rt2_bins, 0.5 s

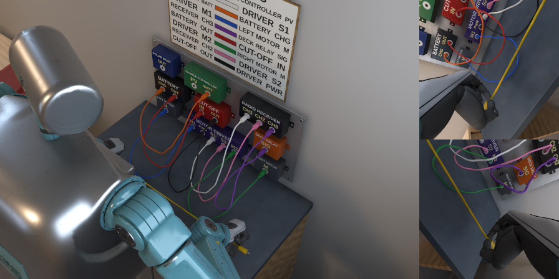R 313 -289 55, 7 -33 -94, 99 9 4, 0, tips 19 36 106, 19 54 107, 6 44 67. L 313 242 43, 6 36 -93, -100 8 -3, 0, tips 19 -37 106, 19 -54 108, 6 -44 68. Base. Camera -295 -671 1308, 52 42 -74, 64 -77 0

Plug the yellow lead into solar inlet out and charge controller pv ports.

0 195 133 209 153 116 190 254 129 129 128 129 127 127 128 128 127 184 140 194 118 126 48 255 128 127 127 128 128 128 128 128 126 128 128 128
